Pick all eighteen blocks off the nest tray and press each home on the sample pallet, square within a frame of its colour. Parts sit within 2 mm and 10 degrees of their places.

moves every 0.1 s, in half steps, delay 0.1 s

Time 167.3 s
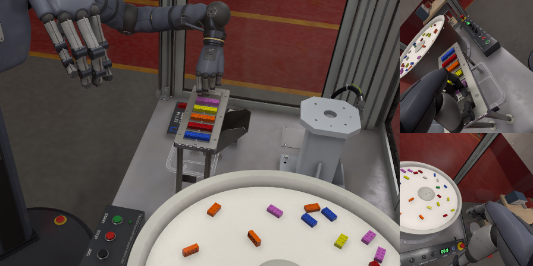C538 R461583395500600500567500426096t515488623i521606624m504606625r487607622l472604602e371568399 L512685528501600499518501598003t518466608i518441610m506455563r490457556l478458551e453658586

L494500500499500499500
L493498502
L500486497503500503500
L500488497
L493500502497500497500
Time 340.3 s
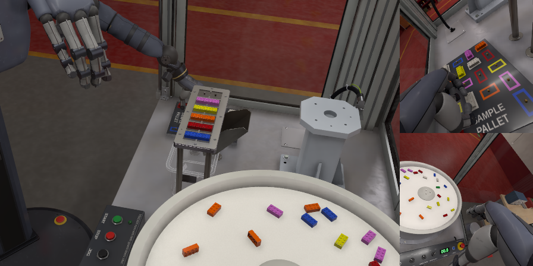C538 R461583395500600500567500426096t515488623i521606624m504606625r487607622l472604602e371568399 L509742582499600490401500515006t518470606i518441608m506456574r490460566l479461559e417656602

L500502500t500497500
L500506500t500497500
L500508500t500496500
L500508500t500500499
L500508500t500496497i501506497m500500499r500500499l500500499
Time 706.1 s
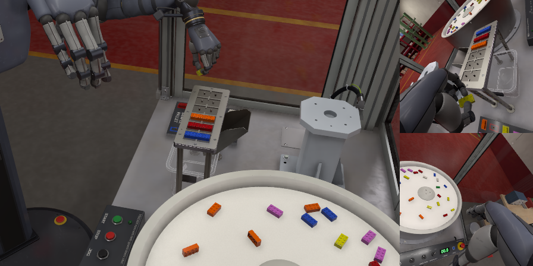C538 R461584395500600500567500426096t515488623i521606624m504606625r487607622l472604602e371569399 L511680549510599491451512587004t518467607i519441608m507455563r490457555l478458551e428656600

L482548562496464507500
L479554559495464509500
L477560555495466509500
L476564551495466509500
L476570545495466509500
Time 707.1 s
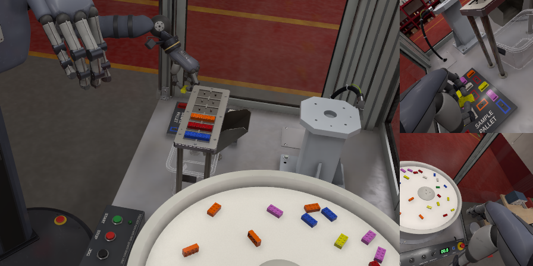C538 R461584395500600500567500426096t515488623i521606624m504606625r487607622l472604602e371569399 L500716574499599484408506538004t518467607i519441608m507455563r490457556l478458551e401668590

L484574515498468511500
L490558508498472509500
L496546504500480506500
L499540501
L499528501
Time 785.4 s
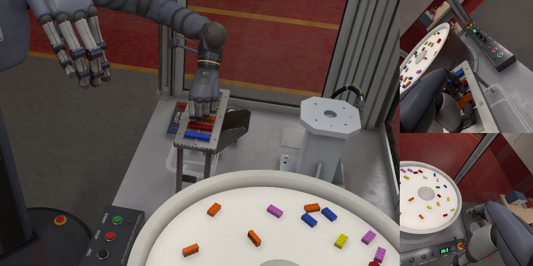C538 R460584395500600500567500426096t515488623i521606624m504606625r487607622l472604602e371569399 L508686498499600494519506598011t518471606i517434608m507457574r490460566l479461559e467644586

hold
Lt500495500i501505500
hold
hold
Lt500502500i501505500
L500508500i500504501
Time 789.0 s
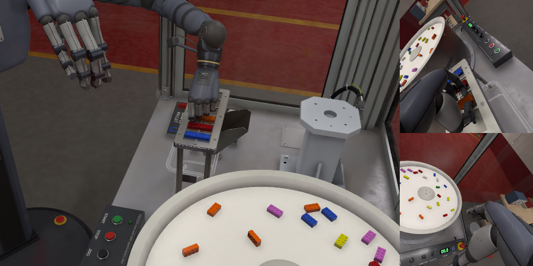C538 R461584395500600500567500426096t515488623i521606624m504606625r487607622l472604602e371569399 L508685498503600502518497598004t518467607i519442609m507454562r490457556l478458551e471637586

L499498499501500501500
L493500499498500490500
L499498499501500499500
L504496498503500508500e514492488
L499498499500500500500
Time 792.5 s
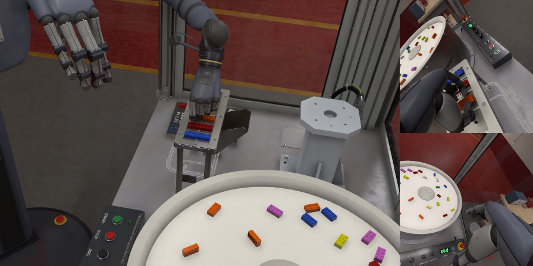C538 R461584395500600500567500426096t515488623i521606624m504606625r487607622l472604602e371569399 L508684498500600503518497598004t519467608i519442609m507454562r490457556l478458551e475623587

L499494499502502504500e503512494
L499492499
hold
hold
hold
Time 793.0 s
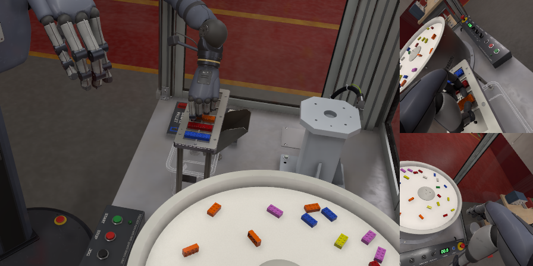C538 R461584395500600500567500426096t515488623i521606624m504606625r487607622l472604602e371569399 L508684498500600504519496598004t518467608i518442609m507454562r490457556l478458551e475623587

hold
Le493528499
Le486558495
Le481566494
Le482566487
L499492499e481568483
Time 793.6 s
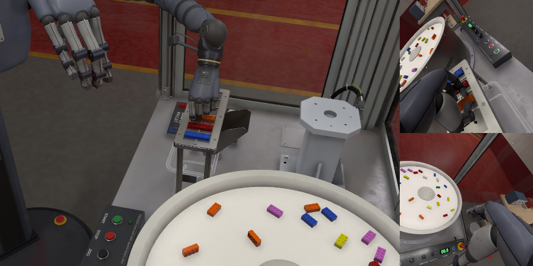C538 R461584395500600500567500426096t515488623i521606624m504606625r487607622l472604602e371569399 L508684498500600503519497598004t518467608i518442609m507454562r490457556l478458551e473633586

Le483560480
hold
hold
L497498500
hold
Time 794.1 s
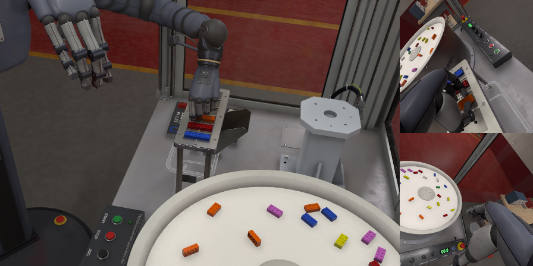C538 R461584395500600500567500426096t515488623i521606624m504606625r487607622l472604602e371569399 L508684498500600503519497598004t518467608i518442609m507454562r490457556l478458551e469645583

hold
hold
hold
hold
hold
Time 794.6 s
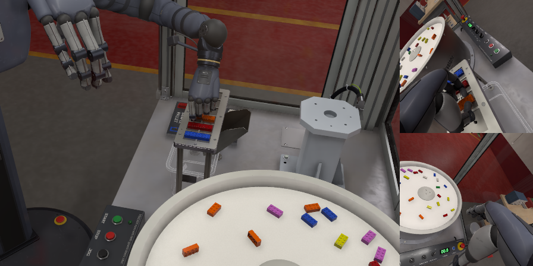C538 R461584395500600500567500426096t515488623i521606624m504606625r487607622l472604602e371569399 L508684498501600503519497598004t518467608i518442609m507454562r490457556l478458551e469645583

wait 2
Lt501486492i503513492
Lt500497499i500503499
L500500500t500501500i500499500
Lt500503500i500497500
Lt500504500i499496500
Lt500505500i499494500m500501503r500501502l500501502
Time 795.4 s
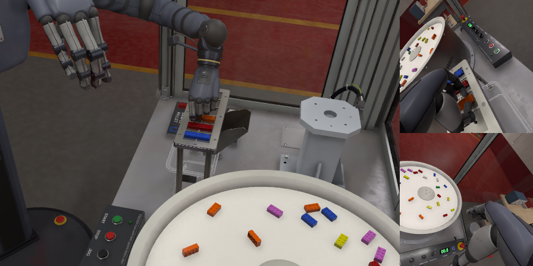C538 R461584395500600500567500426096t515488623i521606624m504606625r487607622l472604602e371569399 L508684498501600503519497598006t518468608i518441609m507454562r490457556l478458551e469645583

Lt500502499m500501506r500501503
Li500497499r500502507l501502505
Li500499499m500500506l501501503
Lt499499499m500500505
Lm500501505r500499503l501501503
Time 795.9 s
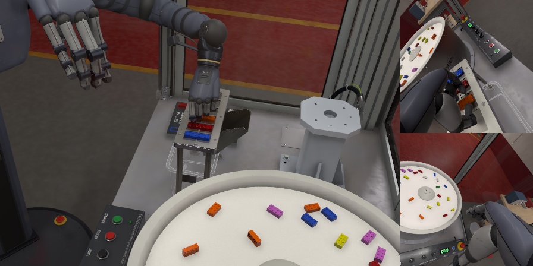C538 R461584395500600500567500426096t515488623i521606624m504606625r487607622l472604602e371569399 L508684498501600503519497598012t518472607i517435608m507456569r490460562l478460555e469645583

L499502499r500500502
L499506499496500502500r500500502
L500510500487500502500r500500502l500500502
L500510503483500504500r500500501
L502510504
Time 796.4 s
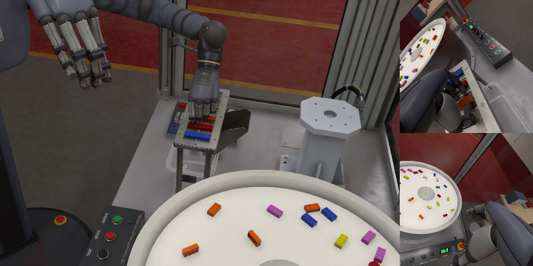C538 R461584395500600500567500426096t515488623i521606624m504606625r487607622l472604602e371569399 L508685498500600499519501598010t517471606i518435607m507457574r490460565l479461559e468647583

L500508503497500500500
Li500501500
hold
hold
Lt500498500i500502500
Lt500495500i500505500
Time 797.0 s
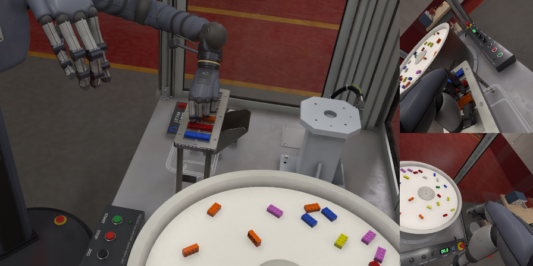C538 R460584395500600500567500426096t515488623i521606624m504606625r487607622l472604602e371569399 L508686498499600494519506598010t517471606i517435607m507457574r490460566l479461560e466649584

hold
Lt500501500
Li500505500
Li500504501
Li500504501
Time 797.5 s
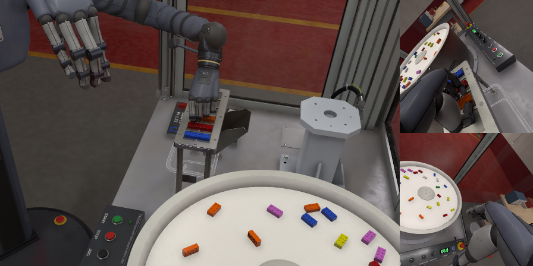C538 R460584395500600500567500426096t515488623i521606624m504606625r487607622l472604602e371569399 L508686498499600494519506598006t517469606i518440607m507457574r490460566l479461560e466649584

Lt501494497i501504497m500500499r500500499l500500499
Lt502485493i503511492m500500497r500500497l500500497
Lt503478488i504517487l501500497
Lt502480489i503518487m500500497r500500497
Lt502479488i502520486m500500497r500500497l501499497
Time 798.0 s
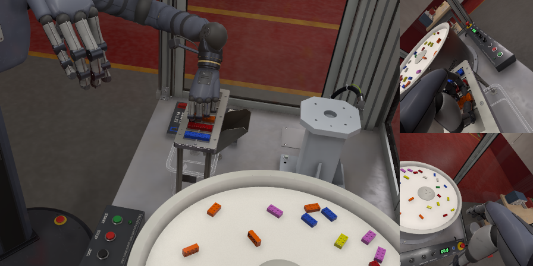C538 R461584395500600500567500426096t515488623i521606624m504606625r487607622l472604602e371569399 L508686498499600494519506598003t518467606i521441607m507457571r490460564l479461557e466649584

L500506500m500500497
Lm500500497r500500497l500500498
Lm500500497r500500497l500500498
hold
Lm500500497r500499498l500499498
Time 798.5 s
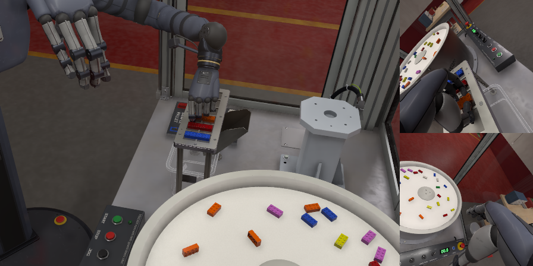C538 R460584395500600500567500426096t515488623i521606624m504606625r487607622l472604602e371569399 L508686498499600494519506598003t517467606i519441608m507457567r490460559l479460554e466649584

L501506499503498500500
L501504499506498500500
L504502498509500502500m500499499r499499499l500499499
L508500497509500505500
L501502499507500498500
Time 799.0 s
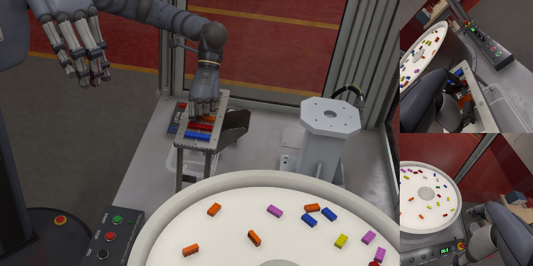C538 R460584395500600500567500426096t515488623i521606624m504606625r487607622l472604602e371569399 L508686498498600498519503598004t518467607i519441608m507456563r490458557l478459551e467648583

L493504499505498488500t503478486m500499499r500499499
L497502500507498495500
L505498497509500508500
L503500497507500504500
L494504500504500490500
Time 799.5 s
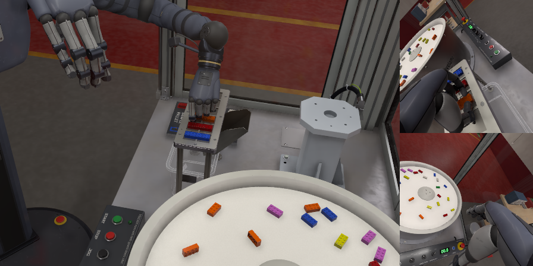C538 R460584395500600500567500426096t515488623i521606624m504606625r487607622l472604602e371569399 L508685498498600502519499598004t518467607i519442608m507455562r490458556l478458551e469646583

L497502500503498494500
L505498497505498507500
L501500499504500504500
L494502500500500492500
L497502500501500496500e498490509
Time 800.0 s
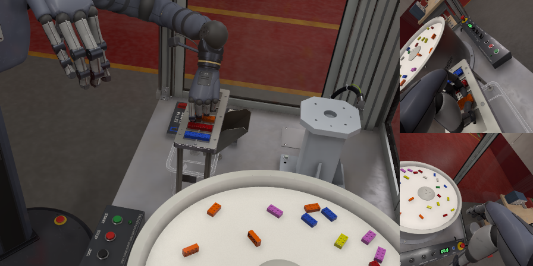C538 R461584395500600500567500426096t515488623i521606624m504606625r487607622l472604602e371569399 L508685498500600503519497598004t519467607i519442608m507455562r490458556l478459551e469645583

L505498497503500508500
L503498497502500504500
L494502500500500492500
L497500500500498494500
L507496498503498508500
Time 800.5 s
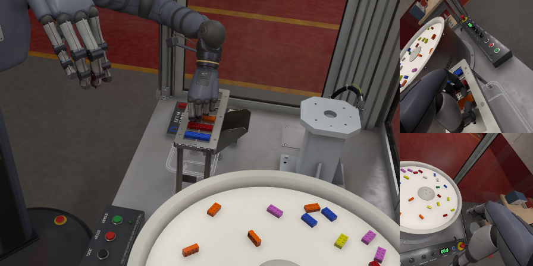C538 R461584395500600500567500426096t515488623i521606624m504606625r487607622l472604602e371568399 L507685498503600503519497598004t519468608i519442608m507455562r490458556l478459551e469644584

L503498500502500504500
L494500500498500490500
L497500500498500496500
L507496498502500510500
L503496500502500504500
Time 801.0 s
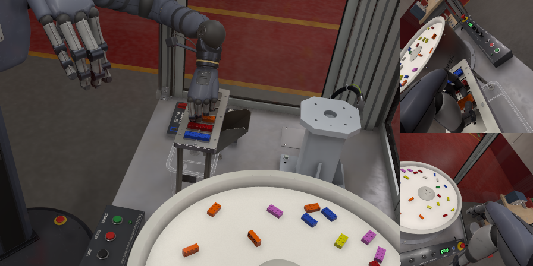C538 R461584395500600500567500426096t515488623i521606624m504606625r487607622l472604602e371568399 L508685498500600503519497598004t520468608i519442608m507455562r490458556l478459551e469643584

L494500500498500490500e491492516
L497500500500500494500t500478484i504519487
L507496498500500508500
L504498498500500506500
L493502502500500492500
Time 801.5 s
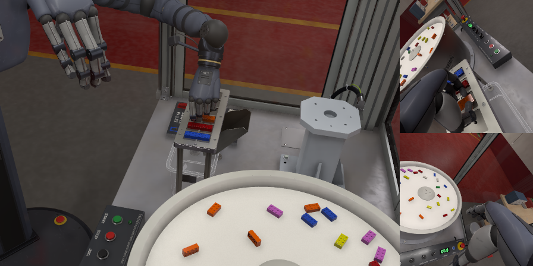C538 R460584395500600500567500426096t515488623i521606624m504606625r487607622l472604602e371568399 L508684498498600504519497598004t520468608i519442607m507455562r490458556l478459551e471642583

L497502500500500494500
L507496498500500508500
L504496498500500506500
L493502502498500490500t499477483i504518489e491492516
L496502502500500494500
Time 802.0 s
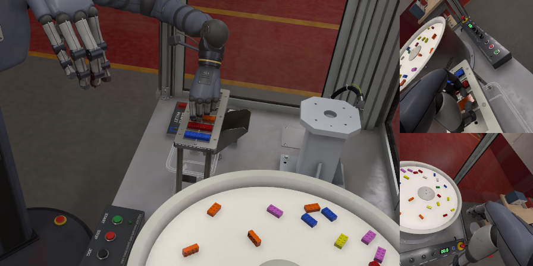C538 R461584395500600500567500426096t515488623i521606624m504606625r487607622l472604602e371568399 L508684498500600503519497598004t520468608i519443607m507455562r490458556l478459551e471641583

L507496498500500508500
L504496498500500506500
L492502500500500492500
L496502502500500494500
L507496498500500508500
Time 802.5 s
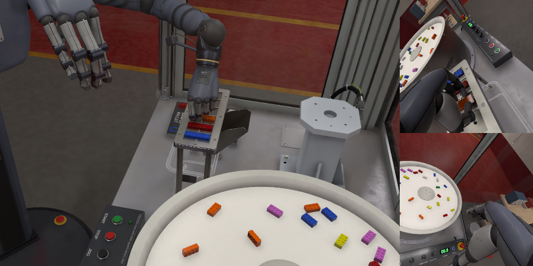C538 R461584395500600500567500426096t515488623i521606624m504606625r487607622l472604602e371568399 L507684498502600503519496598004t518468609i518442607m507455562r490458556l478459551e470640585

L504496498500500506500e510492495
L493504502500500492500e492490515
L494502500500500494500
L506498500500500508500
L504496498500500506500
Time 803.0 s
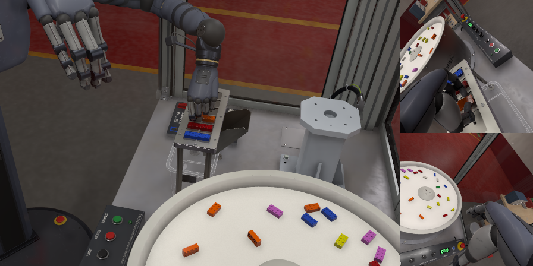C538 R460584395500600500567500426096t515488623i521606624m504606625r487607622l472604602e371568399 L507684498501600503519497598004t518468608i518442607m507455562r490458556l478459551e471639586

L493504502500500492500
L496502502500500494500e496490510
L506496500500500508500t501477482e514492491
L504496498500500506500
L492504500500500492500
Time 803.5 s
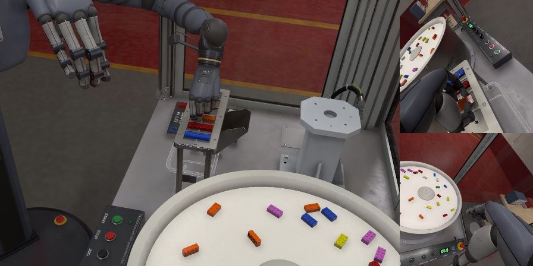C538 R460584395500600500567500426096t515488623i521606624m504606625r487607622l472604602e371569399 L508683498498600503518497598004t517468608i518442608m507455562r490458556l478459551e472637585

L496502502500500494500
L506496500500500508500
L504496498500500506500
L492504500500500492500e492488515
L492504500
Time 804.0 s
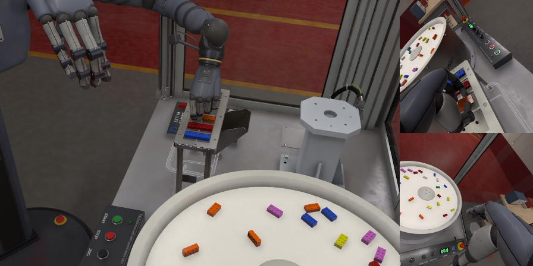C538 R461584395500600500567500426096t515488623i521606624m504606625r487607622l472604602e371569399 L508683498500600503518497598004t517467608i518442608m507455562r490458556l478459551e472637585

L500498500500500500500
L506494500500500506500
hold
hold
hold
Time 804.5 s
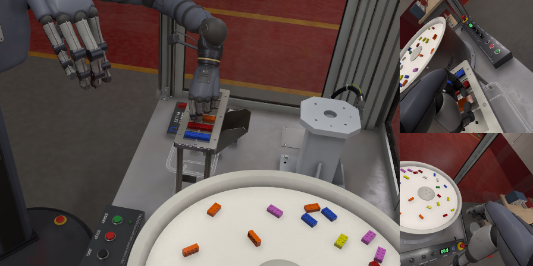C538 R461584395500600500567500426096t515488623i521606624m504606625r487607622l472604602e371569399 L508683498500600503519497598004t517467608i518442608m507455562r490458556l478459551e472635586

hold
hold
hold
L500494500t502478482i504517490r500499499
L500488503t501481485i503514493
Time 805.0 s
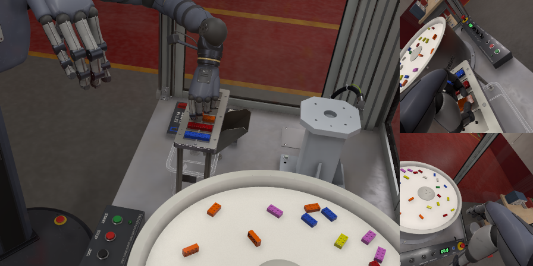C538 R461584395500600500567500426096t515488623i521606624m504606625r487607622l472604602e371569399 L508683498500600503519497598004t517467608i518442608m507455562r490457556l478459551e472635586

L508490518t501483487i503512494
L515496535497500500500t500486488
L519500544t501489492i502513492
L521502546497500500500t501494497i496511492
L521500546497500500500t502497503i498507496
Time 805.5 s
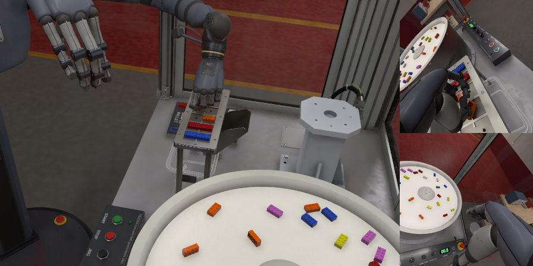C538 R461584395500600500567500426096t515488623i521606624m504606625r487607622l472604602e371569399 L511681506500600502518498598000t517458599i522447607m507455562r490457556l478459551e470635589

L519500541
L511502523t501502506i499502501m500502512r500503510l501502509
L503504508t501501504
Lt500499503r500502508
Lt501501501i500502499
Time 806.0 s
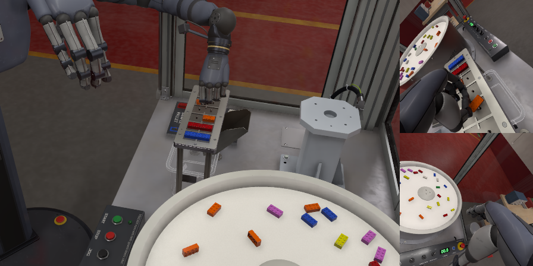C538 R461584395500600500567500426096t515488623i521606624m504606625r487607622l472604602e371569399 L514682512500600500518500598000t517459605i519448609m507457573r490460565l479461559e467637591

Lt501500500i501504498m500500499r500500499l500500499
L500492500t501502500i500501498
L500484500t500507502i499493499m499500500r500499500
L500474500t500512501i498486499r500500501l500500501
L499468499t500512502i498486500
L499474499t500508501m500500501r500500501
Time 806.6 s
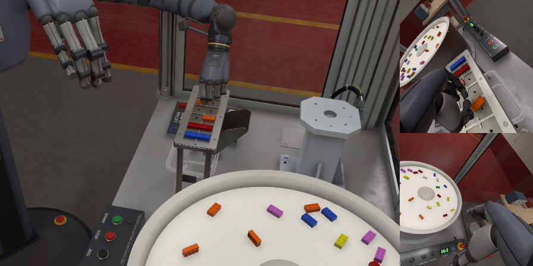C538 R461584395500600500567500426096t515488623i521606624m504606625r487607622l472604602e371569399 L514679513500600501519499598002t517466607i519441608m506457574r490460565l479461559e467636591

Lt500504499
Lt500501499
hold
hold
L500498503494496500500
L497494506490490499500
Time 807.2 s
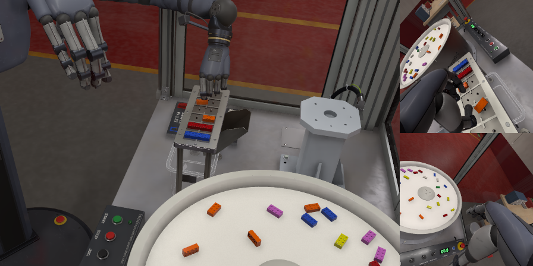C538 R461584395500600500567500426096t515488623i521606624m504606625r487607622l472604602e371569399 L514676512500600501519499598014t518473607i517432608m506457574r490460566l479461560e467635591

L495488512485484502500
L492482515479478503500
L488482519478474504500
L486484522480472504500
L490490520483474504500
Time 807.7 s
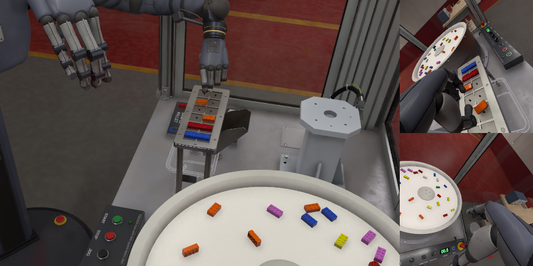C538 R461584395500600500567500426096t515488623i521606624m504606625r487607622l472604602e371569399 L513673515500599485502515599014t518473607i517432608m506457574r490460566l479461560e457646593

L492500515485478505500
L496516507489486503500
L499528501
L500526500
hold
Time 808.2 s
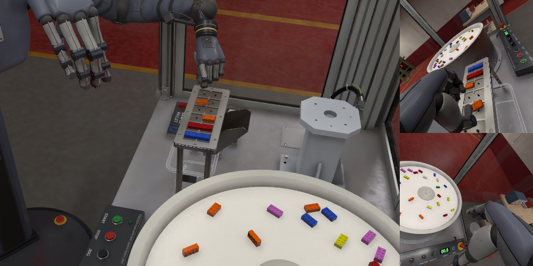C538 R461584395500600500567500426096t515488623i521606624m504606625r487607622l472604602e371569399 L511674518500597474486526596014t518473607i517432608m506457574r490460566l479461560e447654594

hold
hold
L498518496
L500536492499500499500
L501540490e496508496
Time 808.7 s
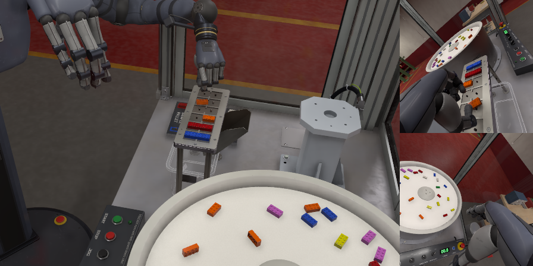C538 R461584395500600500567500426096t515488623i521606624m504606625r487607622l472604602e371569399 L511677518500597474486526596014t518473607i517432608m506457574r490460566l479461560e446655594

L502532491
L501522493
L500516494
hold
L500504500
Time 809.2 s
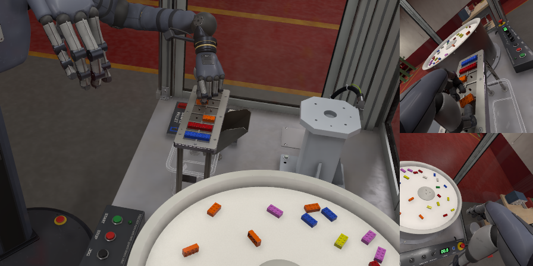C538 R461584395500600500567500426096t515488623i521606624m504606625r487607622l472604602e371569399 L512685515501596473486527595013t517473606i517432608m506457574r490460566l479461560e445657593

hold
hold
Lt500496500i500504500
Lt500495500i500505500
Li501505500
Lt500502500i500505500
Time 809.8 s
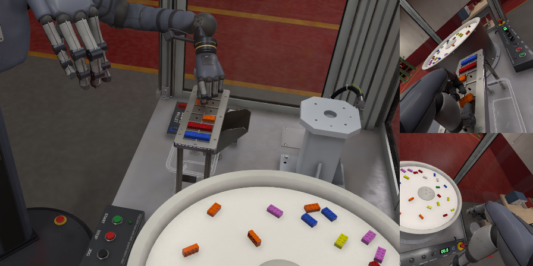C538 R461584395500600500567500426096t515488623i521606624m504606625r487607622l472604602e371569399 L512685516501596474486526595009t517470606i518436608m506457574r490460566l479461560e445657593

Li500505500
Li500505500
Li501505500
Lt500499500i500501499m500499500
Lt501496499i501503497m500500498r500500498l500500498
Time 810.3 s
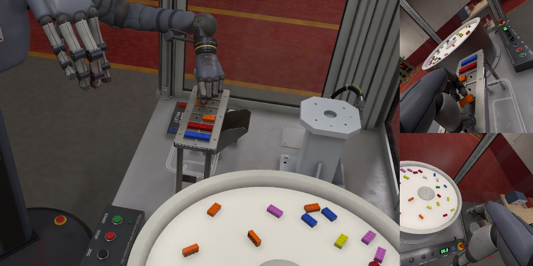C538 R460584395500600500567500426096t515488623i521606624m504606625r487607622l472604602e371569399 L512685515501596474486526595008t517472606i518441609m506457574r490460566l479461560e445657593

Lt501495499m500500497r500500497
Li501505498m500500497r500500497l501500497
Lt500497499m500500497r500500497
Lt500497499i501507497m500500497r500500497l500500498
Lt500496498i501508496m500500497r500500497l500500498
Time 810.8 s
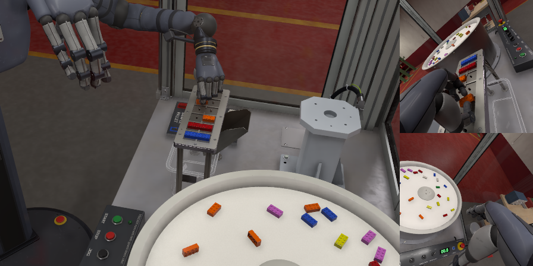C538 R461584395500600500567500426096t515488623i521606624m504606625r487607622l472604602e371569399 L512685515501596473486526595004t518467606i519441608m506457570r490460562l479461557e445657593

Lt500496498i501509496m500500497l500500498
Lt500495498i502510495m500500497r500499498l500499498
hold
Lt500494497i502511494m500499498r500499498l500499498
hold
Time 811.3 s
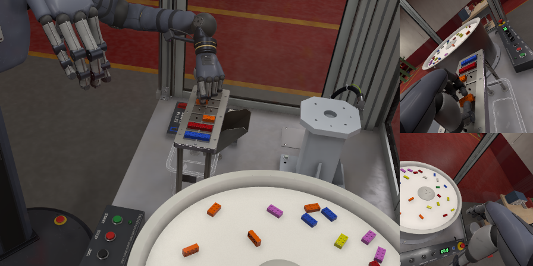C538 R461584395500600500567500426096t515488623i521606624m504606625r487607622l472604602e371569399 L512685515501596473486527595003t518467606i519441609m506457566r490459559l478460554e445657593

Lm500499498r499499498l500499498
hold
L500496500
L500488500m500500499r500499499
L500476500
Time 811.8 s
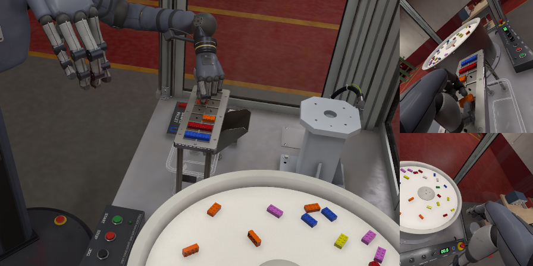C538 R461584395500600500567500426096t515488623i521606624m504606625r487607622l472604602e371569399 L512684515501596473486526595004t518467607i518441608m506455564r490458557l478458551e445657593

L500468500
L499462499
L499464499
L500478500
hold
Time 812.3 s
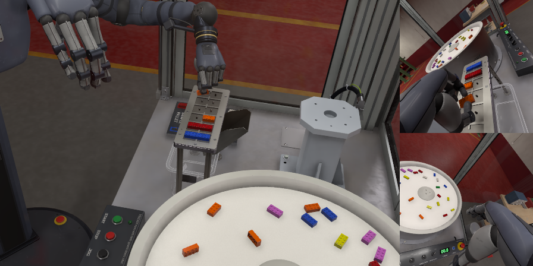C538 R461584395500600500567500426096t515488623i521606624m504606625r487607622l472604602e371569399 L512676515501596473486527595004t518468607i518441608m506455563r490457556l478458551e447655594

hold
hold
L501496511500492503500
L500494527502482504500
L500492557505474507500
L502492582506468508500
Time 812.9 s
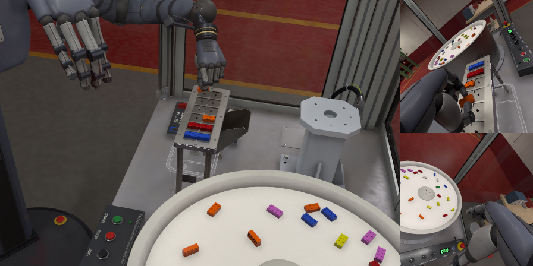C538 R461584395500600500567500426096t515488623i521606624m504606625r487607622l472604602e371569399 L512675518501597474480526594004t518468607i518441608m506455563r490457556l478458551e445655595

L502498596506464508500
L500510599506462508500
L498522592505462507500
L496532585505464507500
L496544577505464510500
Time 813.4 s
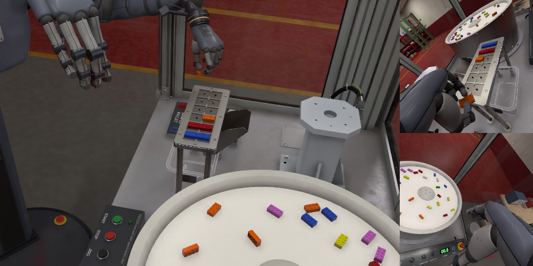C538 R461584395500600500567500426096t515488623i521606624m504606625r487607622l472604602e371569399 L512677542502598479449519584004t518468607i518441608m506455563r490457556l478458551e431656599

L494554570503462511500
L492566560502462510500e450510498
L490572553502464510500e454512494
L490580544503464511500
L491586537503464511500
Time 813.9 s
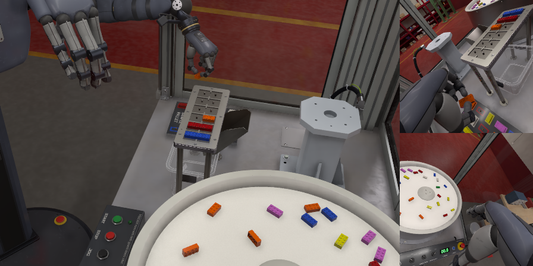C538 R461584395500600500567500426096t515488623i521606624m504606625r487607622l472604602e371569399 L511692560499598481422511562004t518468607i518441608m506455563r490457556l478458551e417659599

L490592532502464510500
L492596527501464511500
L491598522502464513500
L492596515503466511500
L495582509503470508500t499493495
